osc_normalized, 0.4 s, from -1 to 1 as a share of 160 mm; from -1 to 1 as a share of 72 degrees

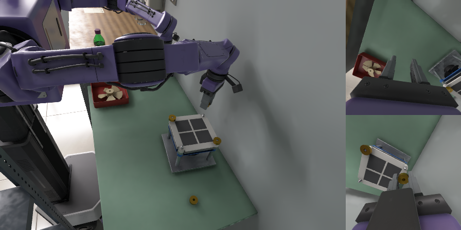R 620 -176 212, -1 0 -100, 78 62 -1, 28. L 503 88 194, 0 0 -100, 44 -90 0, 40. Base. Camera 288 -655 696, 27 64 -71, 96 -27 13

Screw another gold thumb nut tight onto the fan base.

[0.007, 0.005, -0.003, 0.000, 0.000, 0.000, 1.00, 0.000, 0.000, 0.000, 0.000, 0.000, 0.000, 0.15, 0.000, 0.000, 0.000]
